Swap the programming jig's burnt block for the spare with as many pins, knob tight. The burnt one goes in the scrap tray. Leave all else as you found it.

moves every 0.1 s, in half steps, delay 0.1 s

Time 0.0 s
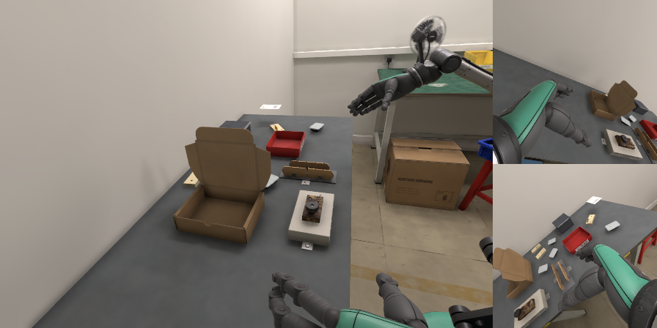C529 R584568436428550452459525588096t515488623i521606624m504606625r487607622l472604602e706575430 L518567295492543590599510504096t515512623i521394624m504394625r487393622l472396602e612602259

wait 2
Li501500500r500511501l500502501
Li502500500m501500500r500542494l502524507
Li502500500m502500500r502563467l506554496
Lr503550448l507561468
Ll505538455
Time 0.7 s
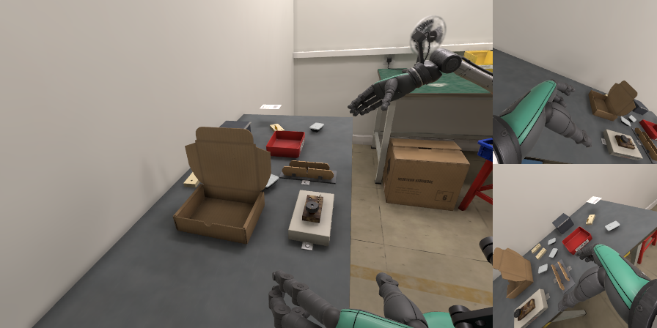C529 R584568436428550452459525588096t515488623i521606624m504606625r487607622l472604602e706575430 L518567295492543590599510504096t515512623i523395624m505394625r488450602l476438605e612602259

Ll501510466
Ll500499484
Lr500500498l500499495
Rm500498500 Lr500499496l501500497
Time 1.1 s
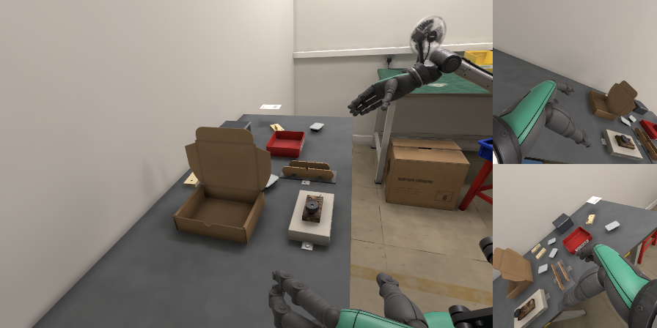C529 R584568436428550452459525588096t515488623i521606624m504606625r487607622l472604602e706575430 L518567295492543590599510504096t515512623i523394624m506394625r490460570l478461562e612602259

Ri498500500m500481499r500489501l500498501
Ri496500500m500456485r500458494l502476507 Lr500500498l500500499
Ri495500500m502445462r502437467l506446496 Lr500500499
Rm502460457r503450448l507439468
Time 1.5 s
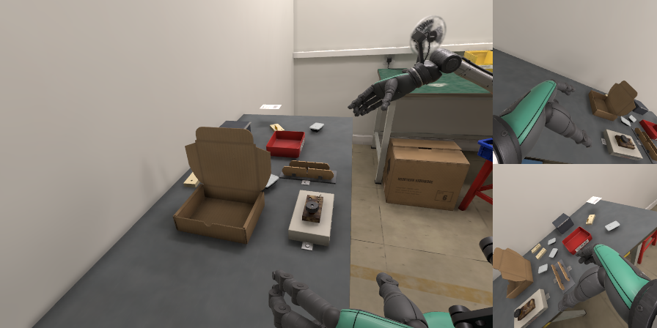C529 R584568436428550452459525588085t515488623i518605624m504571617r487576620l473588608e706575430 L518567295492543590599510504096t515512623i523394624m506394625r490460567l479461560e612602259

Ri498500500m502483470l505462455
Rm501496487l501489465
Rm500499494l500500486
Rm500500495r500501495l501500495
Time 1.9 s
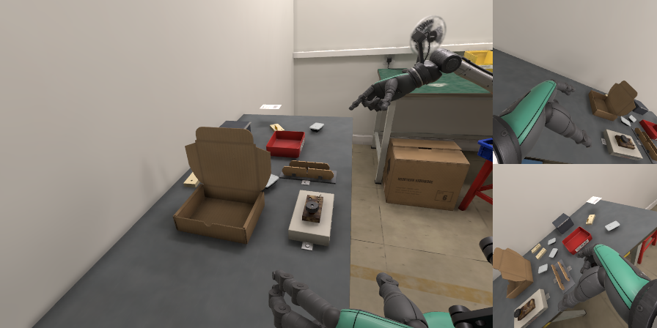C529 R584568436428550452459525588072t515488623i515605624m506544578r490539571l478538564e706575430 L518567295492543590599510504096t515512623i523394624m506394625r490460566l479461560e612602259

Rl501501497 B501497504
Rr500500498l501500499 B504489515
Rr500500499l500501499 B509479530
B514468544
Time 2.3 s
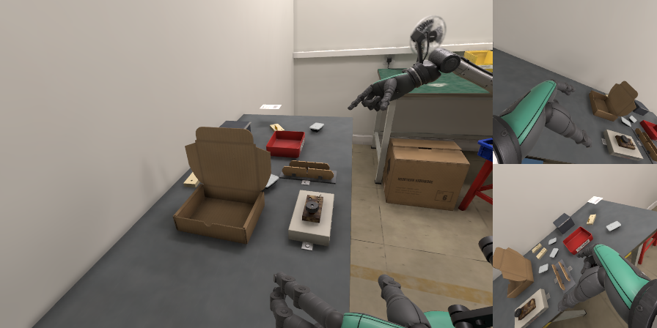C529 R579568436430550449455525586072t515488623i515605624m506544574r490540567l479538561e701575436 L519567293489543590599510508096t515512623i523394624m506394625r490460566l479461560e615602261

B518459556
B521452567
B523448574
B525446577
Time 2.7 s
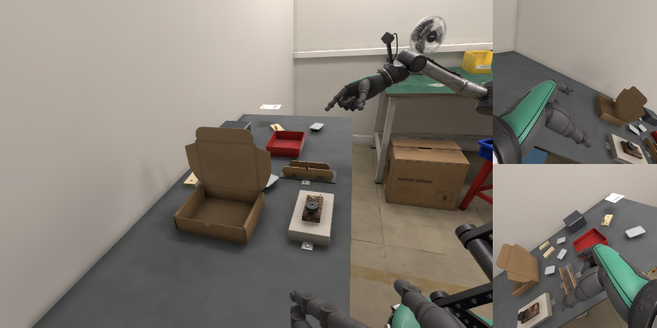C529 R561568441439550439443525578072t515488623i515606624m506544574r490540566l479539560e678575461 L524567290475543587597510523096t515512623i523394624m506394625r490460566l479461560e625602274

B525446577
B524448574
B521452568
L500500498 B518459558
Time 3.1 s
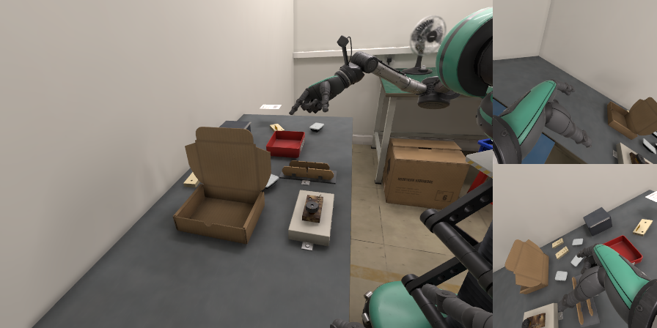C529 R533569440455550426426525562072t515488623i515606624m506544574r490540566l479539560e646575485 L532567285456543578589510545096t515512623i523394624m506394625r490460566l479461560e633602290

B514468546
B509478531
B504489516
hold
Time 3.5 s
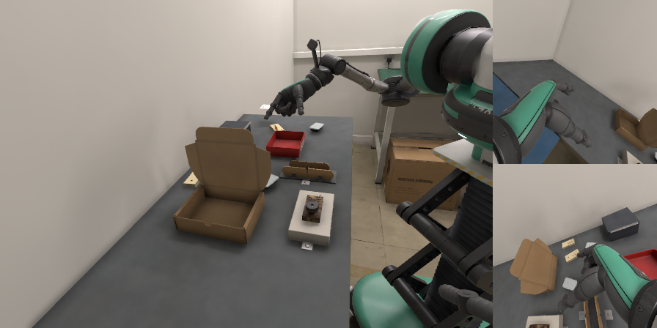C529 R521569438463550422420525555072t515488623i515606624m506544574r490540566l479539560e630575493 L535567283448543574584510553096t515512623i523394624m506394625r490460566l479461560e636602299

hold
hold
hold
hold
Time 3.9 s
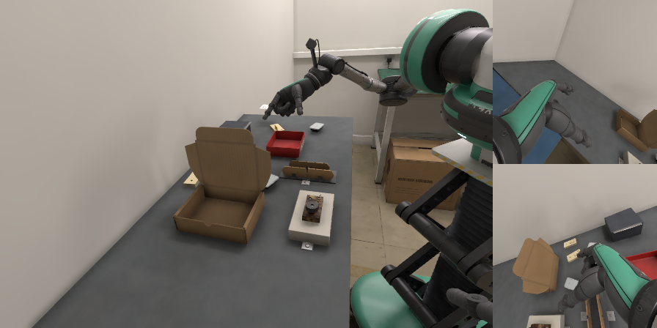C529 R522568437462550422420525555072t515488623i515606624m506544574r490540566l479539560e630575493 L536567282448543574584510553096t515512623i523394624m506394625r490460566l479461560e636602298

hold
hold
hold
hold
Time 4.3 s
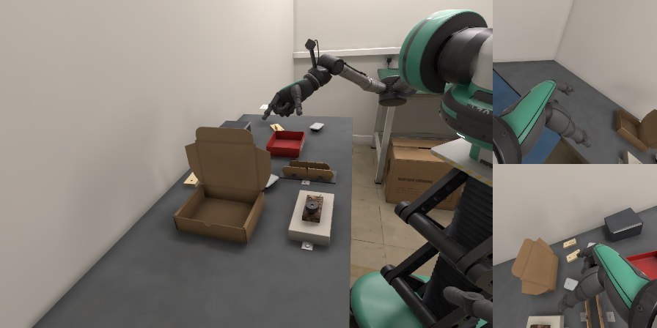C529 R521568437462550422420525555072t515488623i515606624m506544574r490540566l479539560e630575493 L536567283448543574584510553096t515512623i523394624m506394625r490460566l479461560e636602298

hold
R509506523512496501500t500504501i500497501 L498502516486506505500t500496501i500507501m500504500
R518514547527490500500t500509502i500491502 L498504534471514510500t500491501i500512501m500509500
R529522577535486500500t500511501i500489501 L496508561456522514500t500489501i501514501m500512500
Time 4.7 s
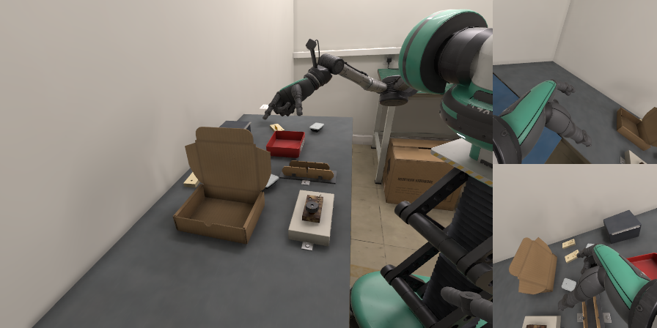C529 R523570442465556426418520554066t515492624i515601625m506544574r490540566l479539560e633574493 L535568286450548572586517548093t515508624i523402625m506398625r490460566l479461560e637602298

R535526595537482501500t500513500i500488500 L494510579449528515500t500487500i501512500m500512500
R539530604537482499500t500510500i500489500 L492514595445532516500t500488500i500511500m500512500
R537530603537480499500t500510500i500495500 L492514603445536514500t500488500i500511500m500512500
R538532601538480497500t500506500i500494500e538484495 L491518609448538512500t500488500i500504500m500512500
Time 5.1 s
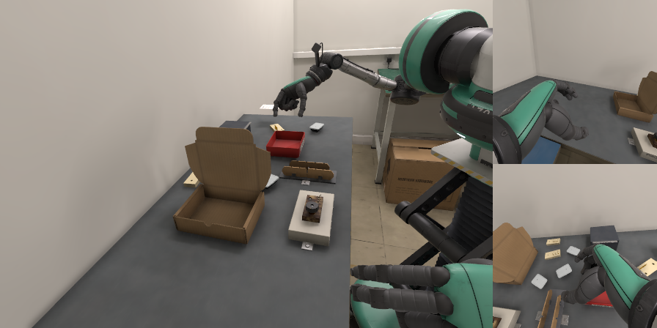C529 R532577465475576440411506545043t515508625i516587625m506544574r490540566l479539560e643574491 L534572306459571558590541513058t515491624i524419626m506416625r490460566l479461560e639601297

R535530597538478497500t500501500i499500500e531482499 L490516611450542511500t500495500i500505500m500505500
R529526577534480496500t500513499i500485499m500500499r500500498l500500499e520484503 L491516615453544507500t500497500m500504500e465488482
R520522554526484496500t500501500i500498500m500500501r500500499e510488502 L491516615453544505500t500497500m500503500e451484482
R508514527515490497500t500511499i501489499m500500499 L489516617454546502500t501481497i499509499m500510498r500500497l500499498e436478483
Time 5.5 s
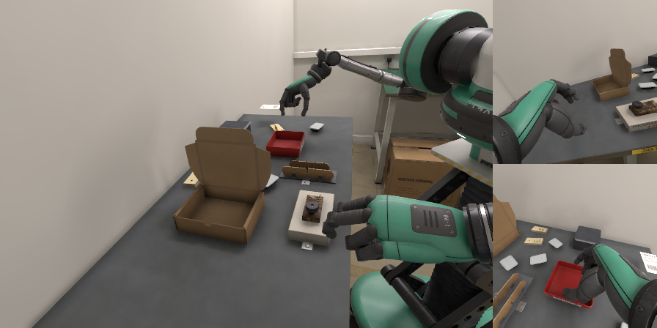C529 R538583480484588455406500534032t515514624i515579625m506544574r490540565l479539559e648571490 L533576329471586542585543471047t515484624i524422626m506422625r490460566l479461560e633599294

R502506509t500495500i500506500m500500501r500500501 L489516615457548500500t500498500i500502500m500501500r500500499l500499500e421472487
R500500500l500500501 L488516612459550499500i500498500e408470497
L488516612460552495500t499509501r500500501l500500501e401466511
Ri500502500 L489514608463554491500e396458525
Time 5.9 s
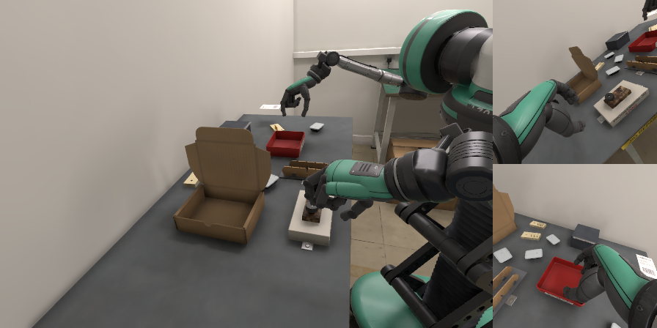C529 R538583480484588456406500533037t515511624i515583625m506544575r490540566l479539560e648570491 L531580349482595525571530436045t515483624i523423625m506423625r490460565l478460560e615593293

L490514602465554490500e397454535
L490516592468554488500e404452543
L492518578471550485500e417454548
L494530552480536489500
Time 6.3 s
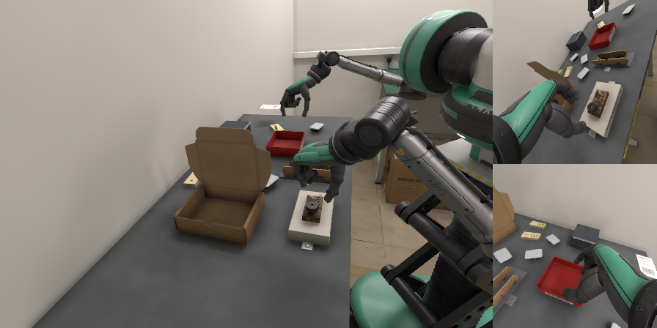C529 R538583480484588456406500534038t515510624i515583625m506544575r490540566l479539560e648570491 L530584368498600503540503408047t515484624i523422625m506423625r490460566l478461560e596583301

L498540526489520493500
L502530509497508497500
L502512500
hold
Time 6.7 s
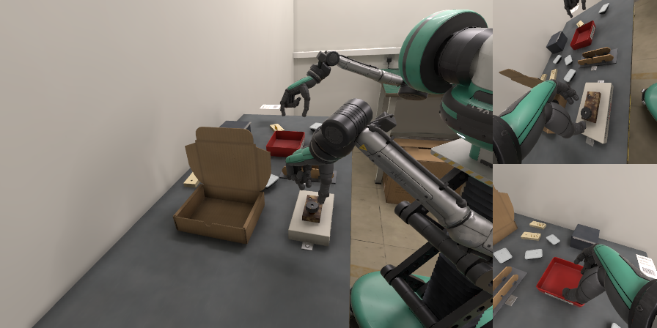C529 R538583480484588456406500533038t515510624i515583625m506544575r490540566l479539560e648570491 L530590370500600500534500406047t515484624i523422625m506423625r490460566l478461560e594583304

hold
hold
L500514502500500500500t500494500i500505500m500505500
L500532502
L500542502i500505500m501505500
